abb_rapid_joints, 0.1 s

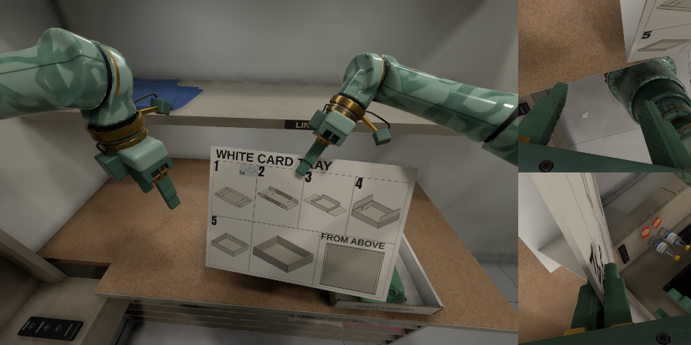R joints 101 26 -88 75 -81 106 -61, 473 -50 357, -39 51 -77, -86 8 50, 3. L joints 116 57 -93 124 142 -111 76, 380 221 352, 5 -6 -100, -46 -89 3, 69. Torso joints 378. Base. Head 6 40. Camera 137 9 624, 76 7 -65, 10 -100 0
T_ROB_R: MoveAbsJ [100.6,26.1,-87.8,74.8,-80.9,105.8,-60.6], vmax, fine, tool0;
T_ROB_R: g_MoveTo 2.8;
T_ROB_L: MoveAbsJ [115.8,57.0,-93.3,124.3,141.7,-110.8,76.5], vmax, fine, tool0;
T_ROB_L: g_MoveTo 68.6;
Set_torso [378.0];
Set_base [0.0,0.0,0.0];
Set_head [5.6,40.2];

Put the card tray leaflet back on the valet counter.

T_ROB_R: MoveAbsJ [100.3,21.4,-87.7,71.8,-81.0,105.4,-60.5], vmax, fine, tool0;
T_ROB_R: g_MoveTo 0.3;
T_ROB_L: MoveAbsJ [115.7,57.1,-93.3,124.3,141.7,-110.7,76.4], vmax, fine, tool0;
Set_base [-0.1,-0.2,0.0];
